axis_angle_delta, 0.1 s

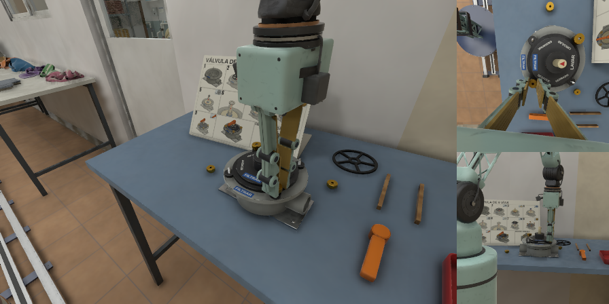R 582 -344 123, 0 0 -100, 99 -14 0, 22. Base. Camera 276 -490 406, 64 55 -54, 62 -78 -6

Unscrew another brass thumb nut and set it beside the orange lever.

position: 0.0 0.0 0.3; rotation: 0.00 0.00 1.00 19.5; gripper: 1.2
base: 0.0 0.0 0.0
